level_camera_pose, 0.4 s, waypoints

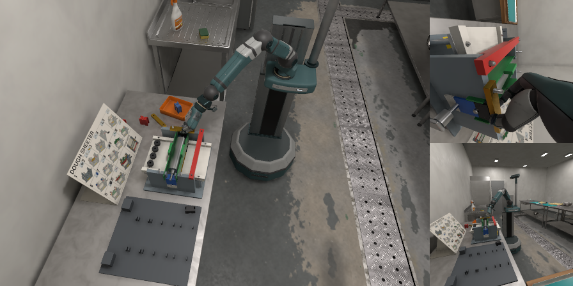R -141 1127 919, -67 74 10, -14 1 -99, 11, tips 15 28 124, 15 63 126, 6 45 63. Base. Camera 1305, 2 80 59, 100 -2 0
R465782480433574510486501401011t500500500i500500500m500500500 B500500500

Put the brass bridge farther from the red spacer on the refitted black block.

R465782480433574510486501401026t500490500i500512500m500499506
